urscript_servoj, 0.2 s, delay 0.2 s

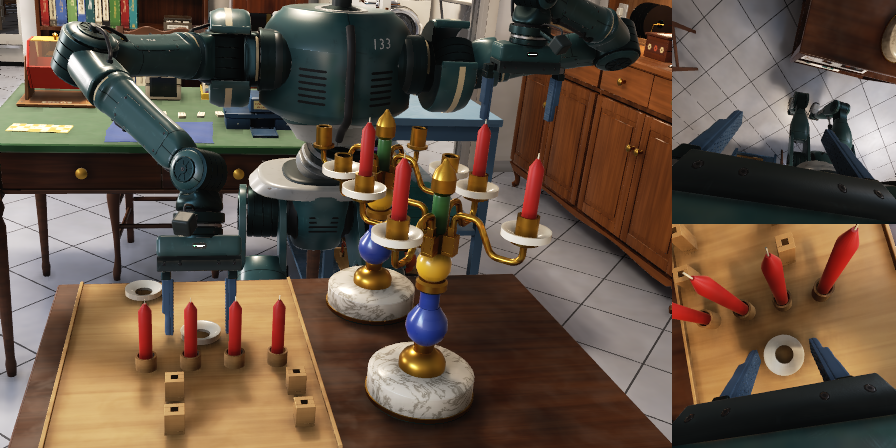R joints 101 46 -121 92 -104 50 53, 583 -273 26, 42 0 -91, 0 -100 0, 69. L joints 136 76 -99 135 -56 108 -117, 260 282 253, 0 0 -100, 0 -100 0, 110. Torso joints 320. Base. Camera 1520 -290 543, -91 19 -36, 18 98 7
servoj([1.7689, 0.8116, -2.1161, 1.5994, -1.8109, 0.8678, 0.9281]) # right
rq_move(96) # right
servoj([2.3800, 1.3351, -1.7223, 2.3494, -0.9739, 1.8775, -2.0459]) # left
rq_move(0) # left
set_torso([0.320])
set_base([0.000, 0.000, 0.0000])

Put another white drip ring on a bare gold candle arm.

rq_move(211) # right
